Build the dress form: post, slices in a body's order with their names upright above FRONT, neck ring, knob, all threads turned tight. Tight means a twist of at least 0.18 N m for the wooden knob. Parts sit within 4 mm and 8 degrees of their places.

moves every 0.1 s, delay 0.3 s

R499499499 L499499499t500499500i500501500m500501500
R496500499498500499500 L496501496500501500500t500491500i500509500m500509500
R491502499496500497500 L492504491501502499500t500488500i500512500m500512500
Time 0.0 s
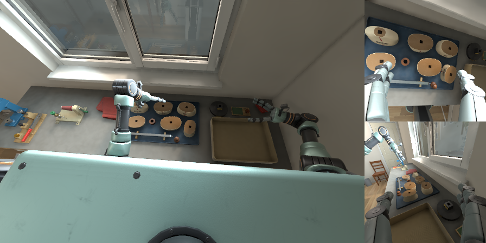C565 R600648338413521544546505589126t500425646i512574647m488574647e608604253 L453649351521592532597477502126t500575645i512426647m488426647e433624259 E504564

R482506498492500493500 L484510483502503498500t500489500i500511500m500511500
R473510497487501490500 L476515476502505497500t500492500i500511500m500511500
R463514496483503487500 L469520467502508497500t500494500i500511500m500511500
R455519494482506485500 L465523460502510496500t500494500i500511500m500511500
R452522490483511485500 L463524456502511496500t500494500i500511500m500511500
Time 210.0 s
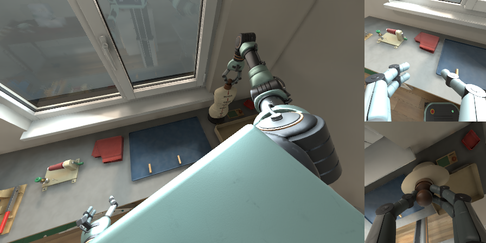C557 R576627409501600500599499486021t500480644i512518646m488518646e579581331 L412657247459563566584499554063t500541645i512461646m488460646e475598143 E465556

R498504499500502501500
R498504499500510501500
R499504499499518501500
R499504499499518502500
R498503499500514502500
R498503498500510501500
R498503498500506501500
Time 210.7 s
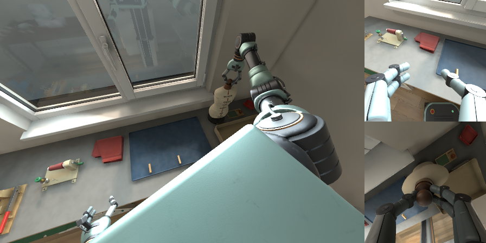C557 R576627410501600500596499473021t500480644i512517646m488518646e578581331 L412657247459563566584499554063t500541645i512461646m488460646e475598143 E465556

hold
hold
R498502499500497502500
R498501499500493502500
R498500499500493501500
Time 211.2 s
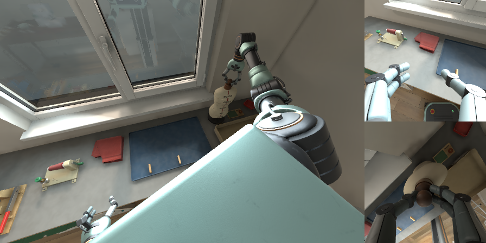C557 R576627409501600500592499460020t500480644i512517646m488518646e579581331 L412657247459563566584499554063t500541645i512461646m488460646e475598143 E465556

R498499499500494501500
hold
R499499499500498502500
R499499498
hold
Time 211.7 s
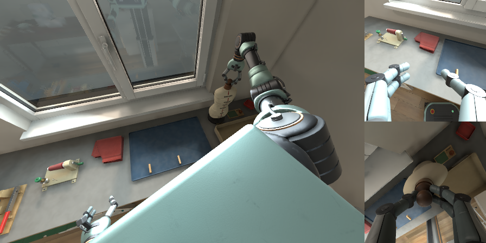C557 R575626409501600500595499469020t500480644i512517646m488518646e578581331 L412657246459563566584499554063t500541645i512461646m488460646e475598142 E465556

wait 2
Rt500523490i500483493m500482493
R499499499501499501500t500502498i500502499m500501499
Rt500478501i500524501m500524501
R499499499500500501500t500468501i500529501m500531501
Rt500470501i500531500m500530500
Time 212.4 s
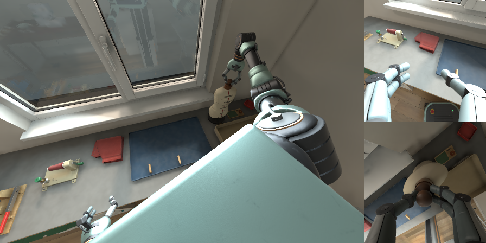C557 R575627409501600499595499470020t500480644i512517646m488518646e579581331 L412657246459563566584499554063t500541645i512461646m488460646e475598142 E465556

R500498498t500485500i500517499m500515499
R500494498i500507499
R500489498m500501500
R499482498501500500500
R497477496502500499500
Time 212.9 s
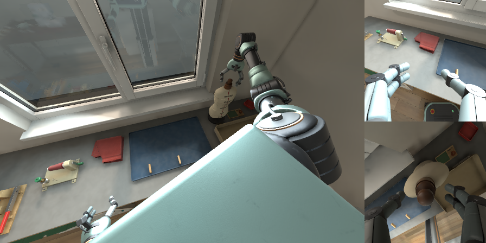C557 R575627409500600499596500471083t500449646i512549647m488550647e579581331 L412657246459563566584499554063t500541645i512461646m488460646e475598142 E465556

R492474489504500497500
R486475482507500494500
R480480475509500491500
R476485471511500490500
R474490470511500490500
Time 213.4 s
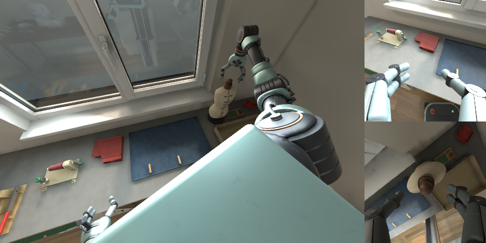C557 R574618407502600503596499471085t500448646i512550646m488551647e582579329 L412657246459563566584499554063t500541645i512461646m488460646e475598142 E465556

R472492468512500490500
R475493472511500491500
R481495479508500493500
R489497488504500496500
R495498495
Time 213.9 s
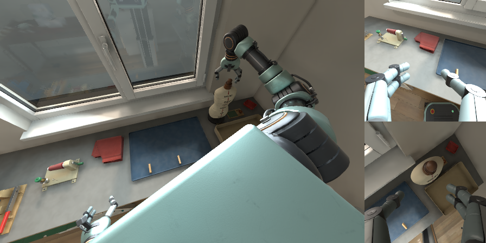C557 R562610394520595522594487469085t500448646i512550646m488551647e596576321 L412657246459563566584499554063t500541645i512461646m488460646e475598142 E465556

hold
hold
hold
hold
hold
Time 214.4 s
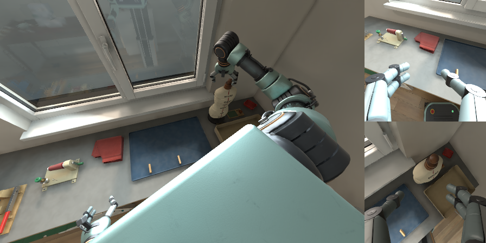C557 R556609388527591530593483468085t500448646i512550646m488551647e596579319 L412657246459563566584499554063t500541645i512461646m488460646e475598142 E465556

hold
R500499499
hold
hold
hold
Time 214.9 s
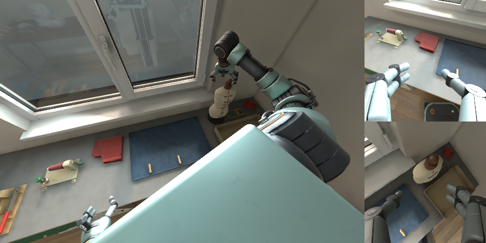C557 R557609389527592530593483468085t500448646i512550646m488551647e596579320 L412657246459563566584499554063t500541645i512461646m488460646e475598142 E465556

hold
hold
hold
hold
hold
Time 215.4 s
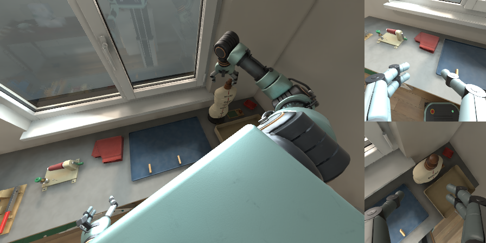C557 R557609389527592530593483468085t500448646i512550646m488551647e596579319 L412657246459563566584499554063t500541645i512461646m488460646e475598142 E465556

done
